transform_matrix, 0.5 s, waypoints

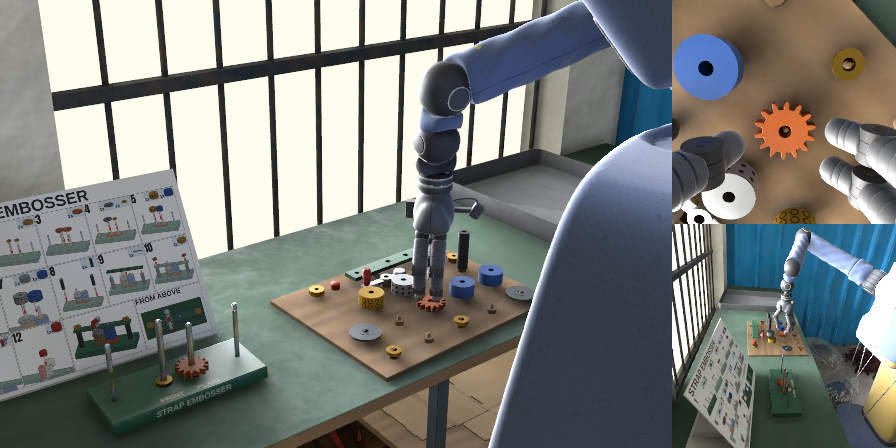R 612 -253 888, -1 0 -100, -59 81 0, 56, tips 0 -40 176, 15 39 178, -15 38 178. Camera -291 751 1581, 70 -60 -40, -65 -76 0
matrix: -0.807 -0.591 -0.007 0.612 -0.591 0.807 0.001 -0.253 0.005 0.004 -1.000 0.888; gripper: 0.056; thumb: 0.000 -0.040 0.176; index: 0.015 0.039 0.178; middle: -0.015 0.038 0.178

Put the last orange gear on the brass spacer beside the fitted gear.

matrix: -0.805 -0.593 -0.007 0.612 -0.593 0.805 -0.005 -0.253 0.008 0.000 -1.000 0.852; gripper: 0.055; middle: -0.015 0.037 0.178
